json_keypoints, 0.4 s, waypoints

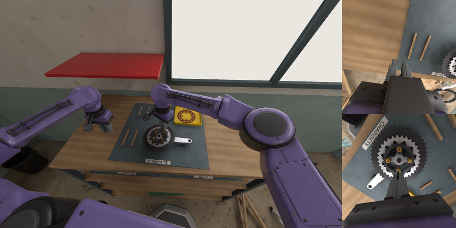R 486 136 119, 0 0 -100, 44 90 0, 4. L 398 406 123, 0 0 -100, 13 -99 0, 16. Base. Head 13 46. Camera 129 18 597, 68 15 -72, 22 -98 0
{"right": {"points": [485.6, 135.1, 238.8, 480.3, 124.7, 118.7, 490.9, 146.5, 118.8]}, "left": {"points": [398.7, 406.0, 242.9, 400.8, 388.5, 122.9, 396.1, 423.9, 122.9]}, "base": [0.0, 0.0, 0.000], "head": [0.220, 0.800]}

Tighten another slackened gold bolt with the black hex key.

{"right": {"points": [484.5, 144.0, 238.6, 488.9, 135.7, 118.5, 480.7, 153.9, 118.7]}, "left": {"points": [398.4, 406.2, 242.9, 400.6, 388.7, 122.9, 395.8, 424.1, 123.0]}, "base": [-0.1, 0.0, 0.000], "head": [0.218, 0.801]}
